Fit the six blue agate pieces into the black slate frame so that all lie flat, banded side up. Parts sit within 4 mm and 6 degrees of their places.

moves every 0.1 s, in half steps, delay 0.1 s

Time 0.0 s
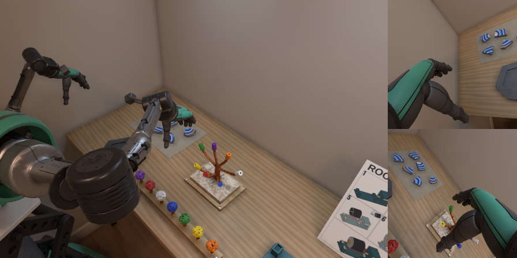C541 R481658429500600500541500591096t515488623i521606624m504606625r487607622l472604602e463591324 L383658489501600500459501409096t515512623i521394624m504394625r487393622l472396602e318671445

hold
B501497498
B502489491
B504478482
B506467473
B507457465
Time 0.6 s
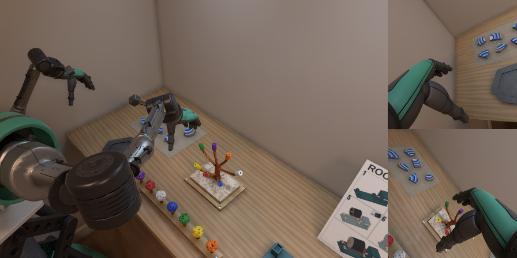C541 R487657423500600500544500590096t515488623i521606624m504606625r487607622l472604602e465591320 L391658487502600500456501410096t515512623i521394624m504394625r487393622l472396602e324671445

B508449459
B509444455
B509441452
B509440451
B509442453
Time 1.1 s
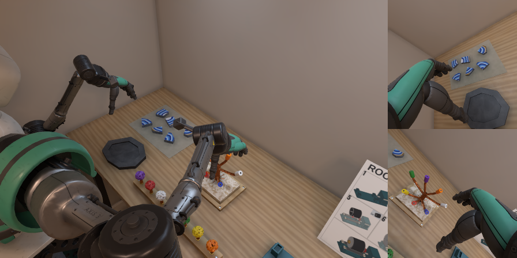C541 R521658392499600500557501582096t515488623i521606624m504606625r487607622l472604602e482591296 L436658470501600500443500418096t515512623i521394624m504394625r487393622l472396602e360671440

B508446456
R497498500 B507452461
B506460467
B506470475
B504480484
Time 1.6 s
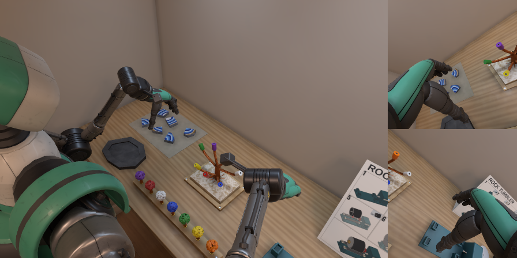C541 R547658360499600500568500573096t515488623i521606624m504606625r487607622l472604602e494591269 L473658448500600500432500427096t515512623i521394624m504394625r487393622l472396602e395671430

B502491493
hold
hold
hold
hold
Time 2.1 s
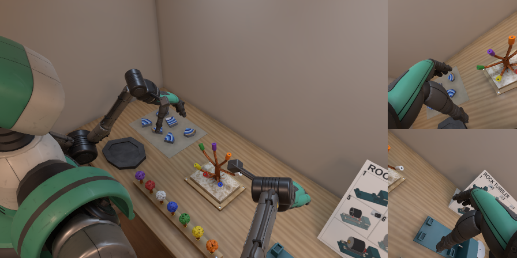C541 R549658356500600500570500572096t515488623i521606624m504606625r487607622l472604602e496591263 L477658446501600500430501428096t515512623i521394624m504394625r487393622l472396602e402671427

hold
hold
hold
hold
hold
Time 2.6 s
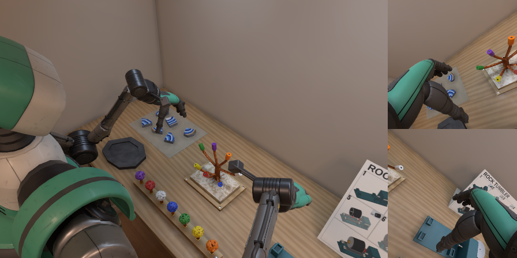C541 R549658355499600500570500572096t515488623i521606624m504606625r487607622l472604602e496591263 L478658445501600500430501428096t515512623i521394624m504394625r487393622l472396602e402671427

Li499500500m500507500r500502500
Li497500500m500533494r500520501l501508504
Li495500500m501555473r501551487l503537506
Li495500500m502550457r502562457l507561486
Lm502527461r502542447l506553460
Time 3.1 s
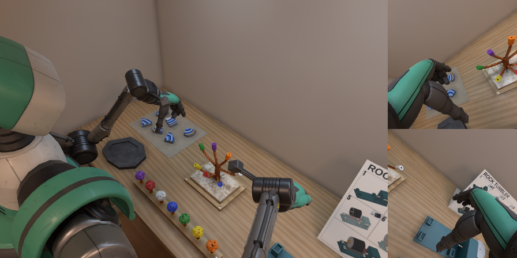C541 R549658355499600500570500572096t515488623i521606624m504606625r487607622l472604602e496591263 L478658445501600500430501428079t515512623i517395624m505440609r488432616l474421609e402671427

Lm501508478r502515463l505526456
Lm500502493r501501487l501504474
Lm500501495r500500498l500500492
Lr500500498l500500498
Ll500500498
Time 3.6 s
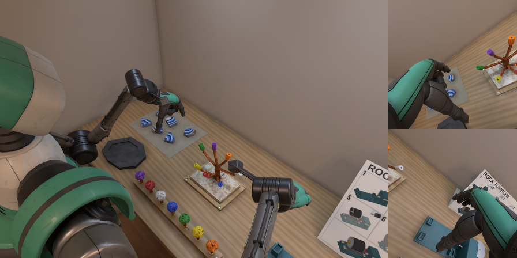C541 R549658355499600500570500572096t515488623i521606624m504606625r487607622l472604602e496591263 L478658445501600500430501428072t515512623i515395624m506456576r490460570l479461564e402671427

Lr500500498
Lr500500498l500500498
Ll500500498
Lr500499499
Ll500500499
L498502508t500496501i500510502
L497508528500502500500t500490502i500516502e481496524
L495518555500506500500t500489501i500514501e461486551
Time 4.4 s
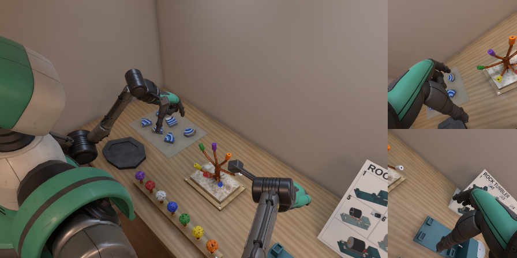C541 R549658355499600500570500572096t515488623i521606624m504606625r487607622l472604602e496591263 L478658447501600500430501428066t515510624i515401625m506457575r490460566l478461560e401671427

L491528590500510500500t500488500i500504500e442482563
L488536616500514500500t500498500i500501500e444484553
L487540629501514498500t500486501i501516500m500500498r500500498l501499498
L488542630501514498500t500497500i500502500m500500499r500500499l500500499
L488544630501514498500t500488500i500508500m500500498r500500499l500500499
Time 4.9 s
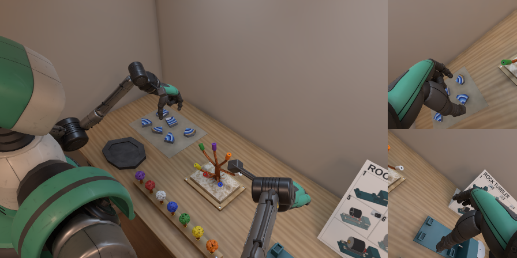C541 R549658356499600500570500572096t515488623i521606624m504606625r487607622l472604602e496591263 L475667473501600500423501436041t515494625i516418626m506457574r490460565l479461559e390668439

L487550629501514498500t500503499i500492499m500500501r500500501l500500501
L488556627501514498500
L488566623502514497500i500494500
L489576614502516497500t500503500
L489590602502514497500
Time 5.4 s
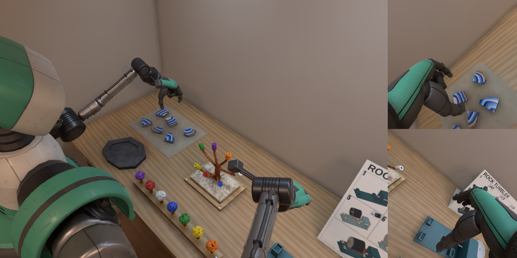C541 R549658355500600500570500572096t515488623i521606624m504606625r487607622l472604602e496591263 L472681505501600500416501446046t515495624i515411625m506457574r490460566l479461560e386662446

L492602581503514499500
L495604555503512499500
L497586528503510499500
L499558509
L500528500
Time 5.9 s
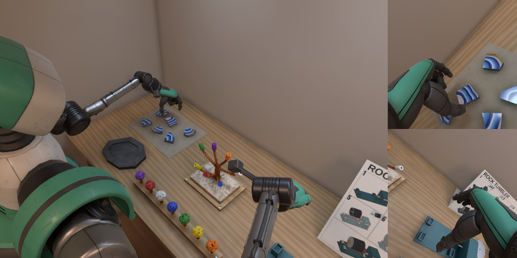C541 R549658356499600500570500572096t515488623i521606624m504606625r487607622l472604602e496591263 L471705520502600500410502456047t515496625i515411626m506457574r490460566l479461560e391658449

L499508497501502498500
hold
hold
L498514499t500497500i500503500
L496530500t500496500
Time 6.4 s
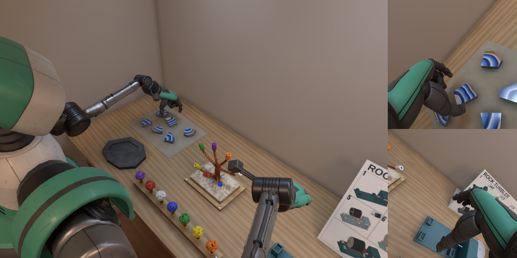C541 R549658355499600500570500572096t515488623i521606624m504606625r487607622l472604602e496591263 L471707520503600501410503457047t515496625i515411626m506457574r490460566l479461560e391658449

L495542497i500504500
L496542500502498501500t500496500i500504500
L498538499
L500528500t500497500i500504500
L500514500t500497500i500504500
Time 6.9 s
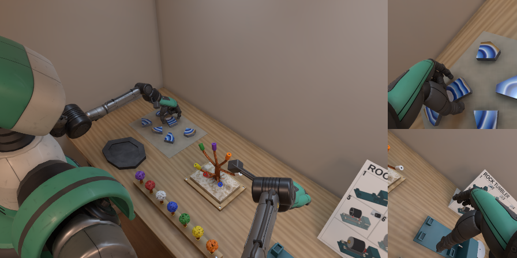C541 R549658355499600500570500572096t515488623i521606624m504606625r487607622l472604602e496591263 L470717519502600501410502456039t515490625i515417626m506457574r490460566l479461560e392659447

Lt500497500i500504500
Lt500497500i500505500
Lt500496500i500505500
Lt500496500i500506500
Lt500496500i500506500
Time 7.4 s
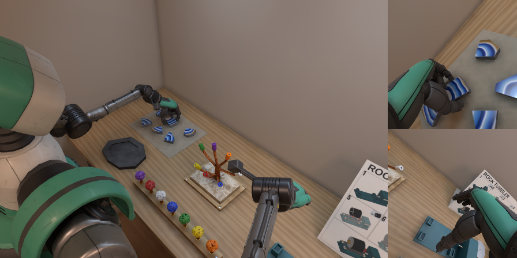C541 R549658355499600500570500572096t515488623i521606624m504606625r487607622l472604602e496591263 L470718520502600502410502456031t515486625i515423626m506457574r490460566l479461560e392659447

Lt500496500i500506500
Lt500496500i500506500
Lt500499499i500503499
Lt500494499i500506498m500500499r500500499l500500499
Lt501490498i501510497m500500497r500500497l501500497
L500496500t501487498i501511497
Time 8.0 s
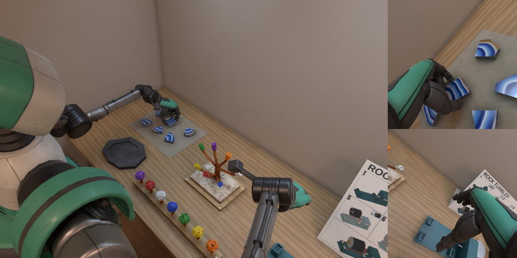C541 R549658355499600500570500572096t515488623i521606624m504606625r487607622l472604602e496591263 L470718520502600502410502456025t515483624i515430625m506457574r490460566l478461559e392659447

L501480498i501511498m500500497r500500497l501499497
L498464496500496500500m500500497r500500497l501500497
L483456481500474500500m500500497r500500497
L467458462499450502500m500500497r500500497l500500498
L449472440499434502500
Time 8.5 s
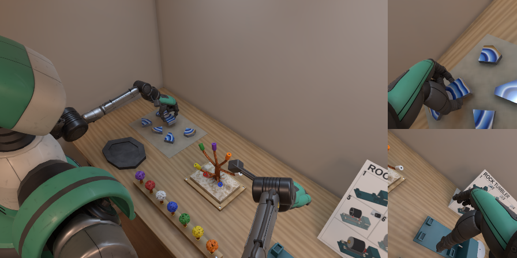C541 R549658356499600500570501572096t515488623i521606624m504606625r487607622l472604602e496591263 L468711517502600502416502446024t515482624i515430625m506456569r490460561l479461555e388662446

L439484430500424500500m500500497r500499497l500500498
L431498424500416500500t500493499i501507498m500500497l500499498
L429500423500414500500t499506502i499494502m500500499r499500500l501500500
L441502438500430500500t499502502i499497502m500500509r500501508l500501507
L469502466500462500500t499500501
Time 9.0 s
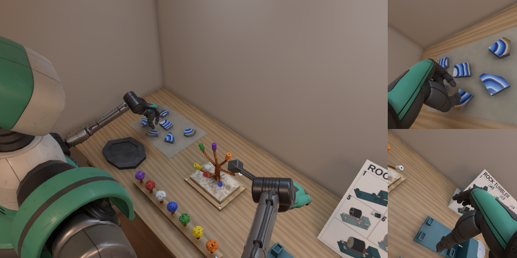C541 R549658355499600500570500572096t515488623i521606624m504606625r487607622l472604602e496591263 L451708500501600503470503405011t516473624i516438624m506457566r490460558l479460553e374677430

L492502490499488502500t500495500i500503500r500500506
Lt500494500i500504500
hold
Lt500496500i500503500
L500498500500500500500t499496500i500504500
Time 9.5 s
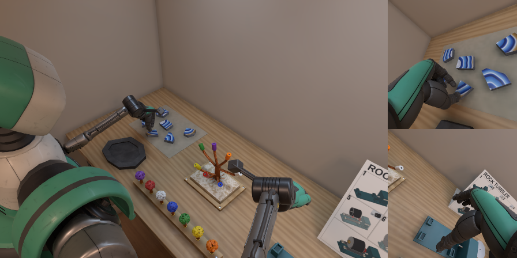C541 R549658356499600500570500572096t515488623i521606624m504606625r487607622l472604602e496591263 L449709497501600502480503402004t515468624i516441625m506457574r490460566l479461560e374679426

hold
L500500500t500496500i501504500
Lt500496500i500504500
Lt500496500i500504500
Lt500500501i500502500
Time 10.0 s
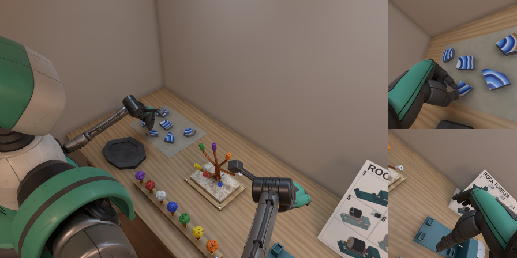C541 R549658355499600500570500572096t515488623i521606624m504606625r487607622l472604602e496591263 L449709497501600502480503402000t515462624i516446625m506457574r490460566l479461560e374679425

L505500508500510500500t500508500i499490500
L512502519500524500500t500514500i498484500
L525506536500548500500t500517500i499480500
L537512547498570499500t500518500i499481500
L544512559498582499500t500518500i500482500
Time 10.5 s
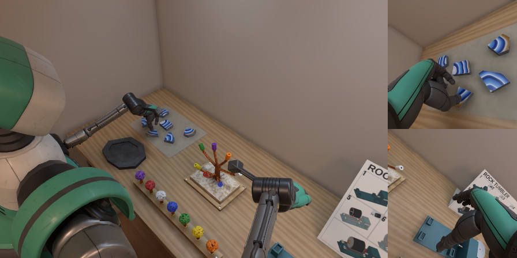C541 R549658355499600500570500572096t515488623i521606624m504606625r487607622l472604602e496591263 L453710502501600502457502410018t515477625i515430626m506456575r490460566l479461560e373677429

L545512561498584499500
L538508555501572498500
L527504541502552497500i500498500
L515500523500530496500
hold
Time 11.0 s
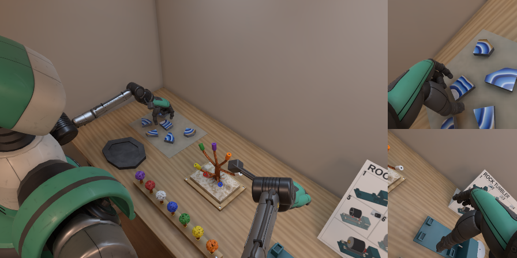C541 R549658356499600500570500572096t515488623i521606624m504606625r487607622l472604602e496591263 L462712515502600501414502450041t515492625i515415626m506456575r490460566l479461560e379666445

L502500501500502500500
hold
hold
L503502495500490500500
L508504491501478498500t500496500i500504500
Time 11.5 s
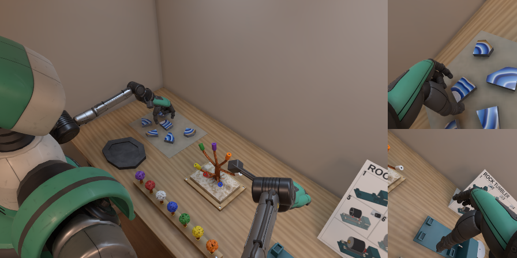C541 R549658355499600500570500572096t515488623i521606624m504606625r487607622l472604602e496591263 L463712515502600501413502451041t515492625i515415626m506456575r490460566l479461560e380664446

L509510489501470498500
L507518492500472500500t500496500i500504500
L502524497500482500500t500497500i500504500
L501524498t500497500i500505500
L498516499t500497500i500505500
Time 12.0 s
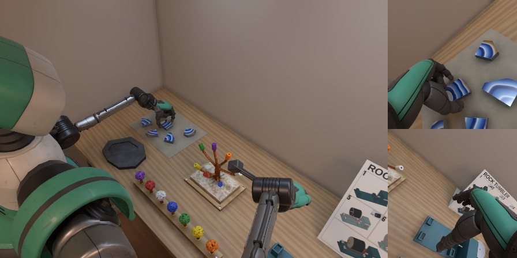C541 R549658355499600500570500572096t515488623i521606624m504606625r487607622l472604602e496591263 L464716513503600501424503435034t515487625i515420626m506456575r490460566l479461560e381668442

Lt500496500i500506500
Lt500496500i500506500
Lt500496500i500506500
Lt500495500i500506500
Lt500499499i500503499
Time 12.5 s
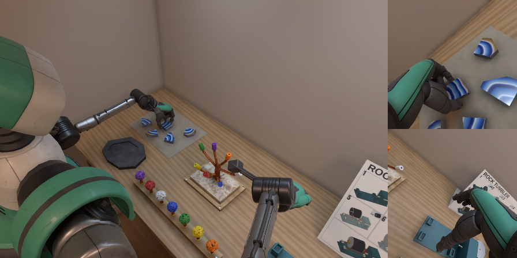C541 R549658355499600500570500572096t515488623i521606624m504606625r487607622l472604602e496591263 L464718513502600501424503435025t515483625i515428626m506457574r490460566l479461560e381668442

Lt501495499i501506499m500500499r500500499l500500499
L500496500t501490498i501510497m500500497r500500497l501500497
L500480500500498500500t501487498i501512497
L498462496500492500500m500500497r500500497l501499497
L479454476499468502500i501511498m500500497r500500497l501500497
L457458451499442502500m500500497r500500497l500500498
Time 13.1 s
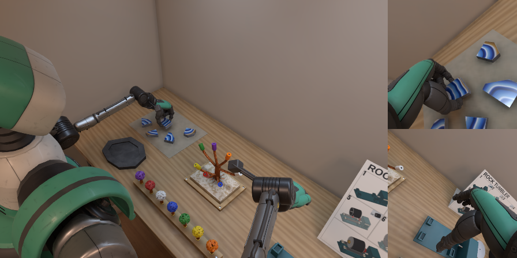C541 R549658355499600500570500572096t515488623i521606624m504606625r487607622l472604602e496591263 L464714513502600502426503433024t515482624i515430625m506456571r490460563l479461557e380668442

L438472431500424500500m500500497r500500497l500500498
L429486423502416501500
L424496420500414500500m500500497r500499497l500499498
L424498420499412502500
L425500419499412502500m500500497l500499498
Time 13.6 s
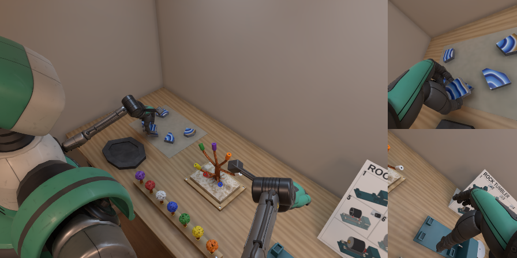C541 R549658355499600500570500572096t515488623i521606624m504606625r487607622l472604602e496591263 L449708497502600502480503402024t515482624i515429625m506456567r491460559l479460553e372679427

L427500420499414502500m500500497r499499499
L427502422499416502500
L433506428499422502500
L455516450499440502500t500488498m500499499r500499499l500499499
L476526474498460503500
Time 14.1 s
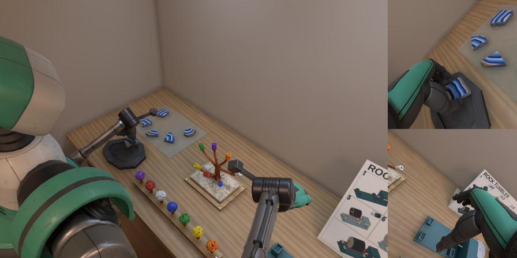C541 R549658355499600500570500572096t515488623i521606624m504606625r487607622l472604602e496591263 L428709476500600503556502417024t515482624i515430625m506456563r490459557l478459552e374685409

L492520490498480503500
L498508496499492502500
L500500500
hold
L500500500
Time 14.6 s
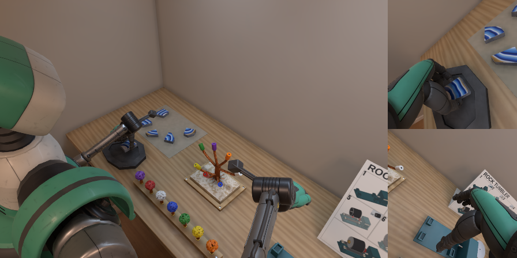C541 R549658355499600500570500572096t515488623i521606624m504606625r487607622l472604602e496591263 L426712474499600502567502425024t515482624i515429625m506455562r490458556l478458551e376685405

L499506502
L498512503e492500505
L498514503
L499512502
L502510501
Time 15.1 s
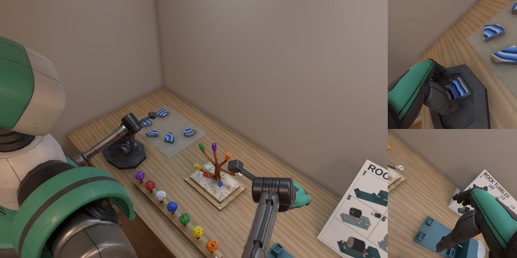C541 R549658355499600500570500572096t515488623i521606624m504606625r487607622l472604602e496591263 L426714475499600502566502425024t515482624i515429625m506455562r490458556l478458551e375685406

L506508501
L505504503
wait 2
Lt501491499i502509498r500499500
Lt500497500i500503500
Lt500501500i500499500r500501500
L500494500t500501500i500499500r500501500
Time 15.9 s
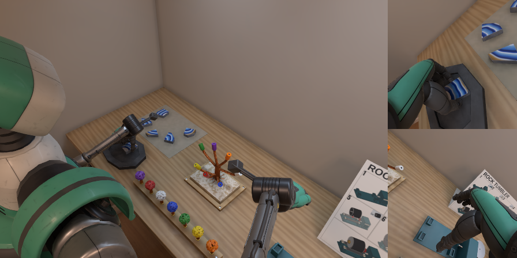C541 R549658355499600500570500572096t515488623i521606624m504606625r487607622l472604602e496591263 L427716475499600502566502425025t514482624i515429625m506455562r490458556l478458551e376685406

L500478500500504500500t500502500i500498500
L503460506500510500500t500502500i500498500
L520456537500530500500t500505500i500493500m500500502r500500501l500501501
L537464575500552500500t500510500i500488500m500501506r500502503e496484565
L550478604500564500500t501512500i500486500m500501508r500501506l500501504e490474587
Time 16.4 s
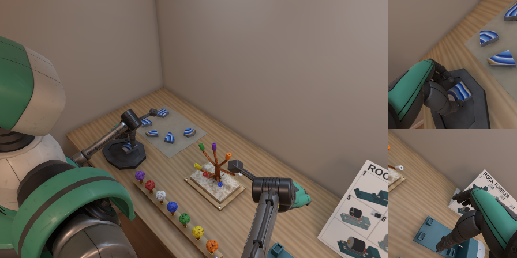C541 R549658355499600500570500572096t515488623i521606624m504606625r487607622l472604602e496591263 L428711476499600502562502422029t514485624i515426626m506455562r490458556l478458551e376685409

L557492617500568500500t501507500m500501507r500501504l501501503e497468589
L559498621498568499500m500500506r500500503l501501506e505464582
L559500621499570497500r500500502
L558498622501570498500r500500502l500501504
L558500622502568497500r500500502l500500502
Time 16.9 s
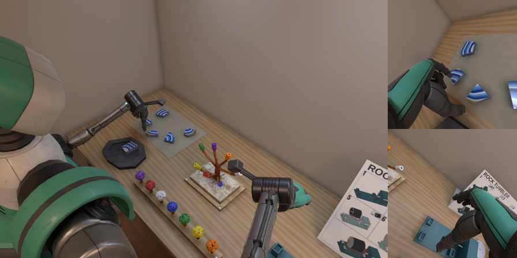C541 R549658355499600500570500572096t515488623i521606624m504606625r487607622l472604602e496591263 L443707507499600501504501400047t515496624i515411626m506457573r490460562l479461557e377676431

L555504616502564497500r500500502
L549508606502560497500r500500502
L537518580502548497500r500500502
L523528548502534497500
L509526519501518498500
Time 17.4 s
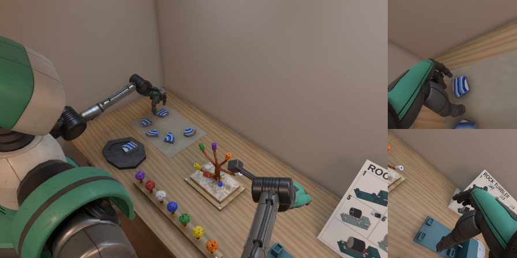C541 R549658356500600500570500572096t515488623i521606624m504606625r487607622l472604602e496591263 L456709534501600501452501412047t515496624i515411626m506456574r490460565l478461559e388660448

hold
hold
hold
L500512500t500498500i500501500
L500524500t500495500i500504500
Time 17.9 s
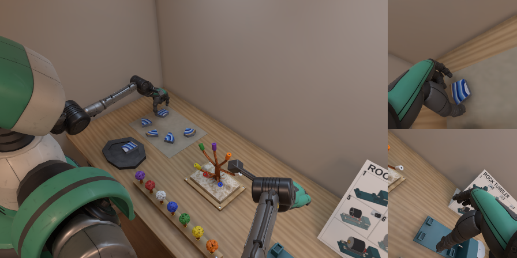C541 R549658355499600500570500572096t515488623i521606624m504606625r487607622l472604602e496591263 L458712536501600501445502417047t515496624i515411626m506456574r490460566l478461559e391657450

L501530498t500495500
L500526500t500495500i500504500
Lt500496500i500504500
L500504500t500496500i500504500
Lt500496500i500505500
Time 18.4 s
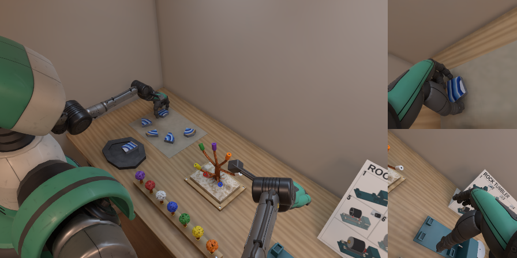C541 R549658355499600500570500572096t515488623i521606624m504606625r487607622l472604602e496591263 L458718536501600501445502417038t515490624i515416626m506456574r490460566l478461559e392657449

Lt500497500i500505500
Lt500497500i500505500
Lt500496500i500505500
Lt500501500i500501500
Lt501496500i501505500r500500499
Lt501491499i501509499m500500497r500500497l500500498
Lt500488499i501512498l501500497
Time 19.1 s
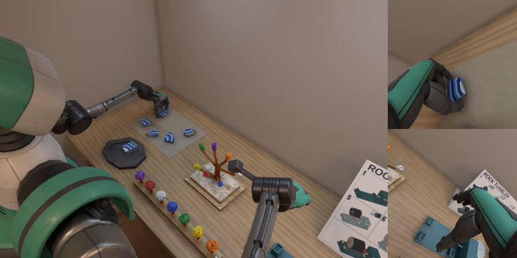C541 R549658355499600500570500572096t515488623i521606624m504606625r487607622l472604602e496591263 L458718536501600501445502417032t515486624i515423626m506456574r490460566l478461559e392657449

Lm500500497r500500497
L500496500t500487498i501513498m500500497r500500497l501499498
L500480500500498500500i501512498m500500497r500500497l501500498
L499462495500494500500m500500497r500500497l500500498
L485456470500482500500m500500497r500500497l500500498
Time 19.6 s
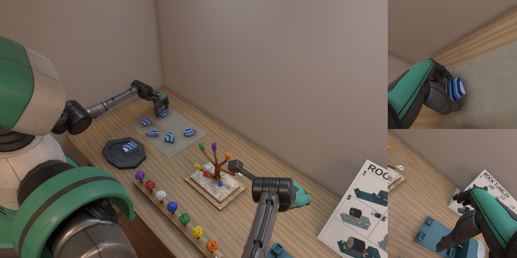C541 R549658355499600500570500572096t515488623i521606624m504606625r487607622l472604602e496591263 L458717536501600501445502416029t515485624i515424625m506456569r490460561l479460556e392657449

L467460441500468500500
L452472416500456500500m500500497r500499498l500499498
L442484398500448500500
L436496388499442502500
L434500387499440502500t501487499m500499498r499499499l500499498
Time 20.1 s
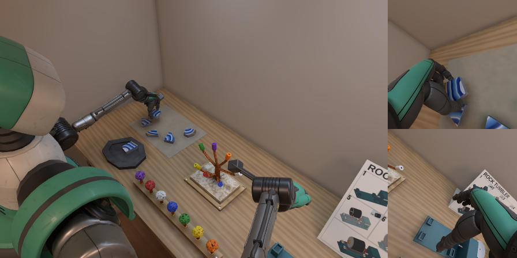C541 R549658355499600500570500572096t515488623i521606624m504606625r487607622l472604602e496591263 L449709520502600502473502404029t515485624i515424625m506456565r491459558l479459553e378671439

L434500387499440502500
L432500386499442502500
L432500386499442502500t501487498r500499499e475530427
L434500387497442501500e480524428
L435500390497442501500e484520428
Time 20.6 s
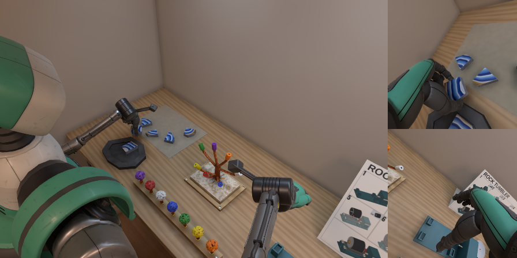C541 R549658355499600500570500572096t515488623i521606624m504606625r487607622l472604602e496591263 L431709491501600503524503403030t515485625i515424625m506455563r490458557l478458551e368682419

L438502392496444502500e488516426
L449508410498454503500e491512437
L465514438499466502500e494506455
L480514467499480502500
hold
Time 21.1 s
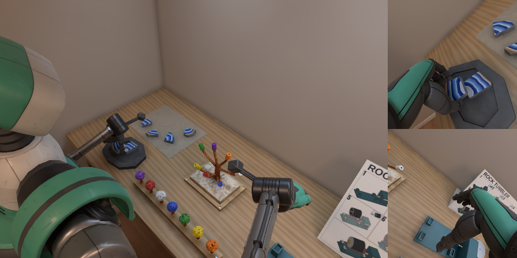C541 R549658355499600500570500572096t515488623i521606624m504606625r487607622l472604602e496591263 L417710468500600502563502422030t515485624i515424625m506455563r490458556l478458551e364686402

L499502497
hold
hold
L500500500498500499500
L503502499
L503506499
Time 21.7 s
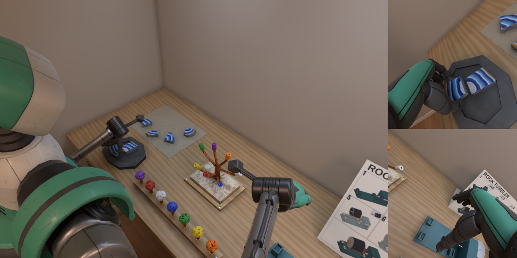C541 R549658355499600500570500572096t515488623i521606624m504606625r487607622l472604602e496591263 L416711466499600501566501424030t515485624i515424625m506455563r490458556l478458551e364686401

L503512499
L500514500500498500500
L502512501500496500500
L503510502
L502508501
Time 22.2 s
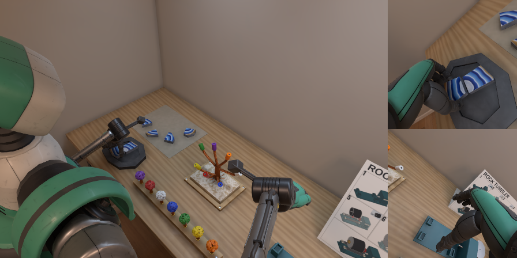C541 R549658355499600500570500572096t515488623i521606624m504606625r487607622l472604602e496591263 L417714466500600501567501425030t515485624i515424625m506455563r490458556l478458551e364686400

L500508500
L498508499
L498506499
hold
hold
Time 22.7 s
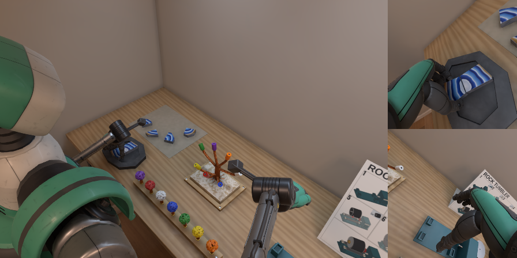C541 R549658355499600500570500572096t515488623i521606624m504606625r487607622l472604602e496591263 L417716466499600501567501426030t515485624i515424625m506455563r490458556l478458551e365686400

Lt501488498r500499500
L500500500t500494499i501506499
Lt500501500i500499500r500501500
L500498500r500501500
L500494500t500501500i500498500
L500476500500498500500t500502500i500498500
L507456504500496500500t500503500i500497500
